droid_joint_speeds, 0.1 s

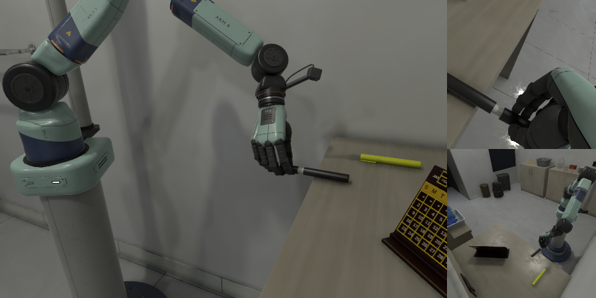R joints -98 49 -21 81 -21 52 129, 182 605 14, -1 31 -95, 90 -42 -14, 13, tips 15 33 124, 21 60 125, 4 60 125, -12 54 122, -28 57 109. Camera 803 472 326, -92 -1 -39, 1 100 -4

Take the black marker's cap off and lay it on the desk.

[0.02, 0.03, 0.01, -0.05, 0.01, 0.02, -0.02, 1.00, 0.000, 0.000, 0.000, 0.000, 0.000, 0.000, 0.000, 0.000, 0.000, 0.000, 0.000, 0.000, 0.000, 0.000, 0.000]
